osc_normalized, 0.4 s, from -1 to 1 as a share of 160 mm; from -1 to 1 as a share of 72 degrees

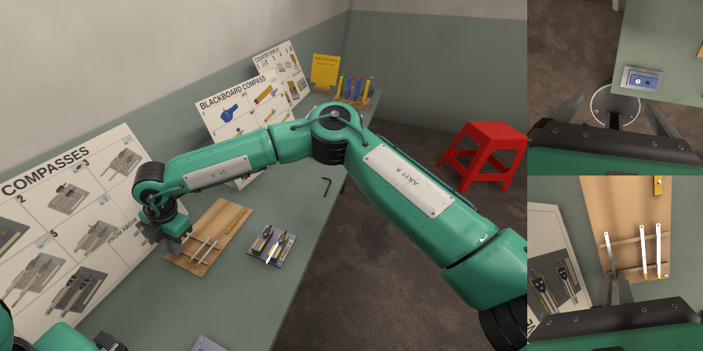R 713 -218 26, 0 0 -100, -100 0 0, 12. L 492 93 238, 0 0 -100, 0 -100 0, 110. Base. Camera 325 52 579, 36 -70 -61, -89 -46 0

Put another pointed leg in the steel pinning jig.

[0.000, 0.001, -0.002, 0.000, 0.000, 0.000, 0.99, 0.000, 0.000, 0.000, 0.000, 0.000, 0.000, -1.00, 0.000, 0.000, 0.000]
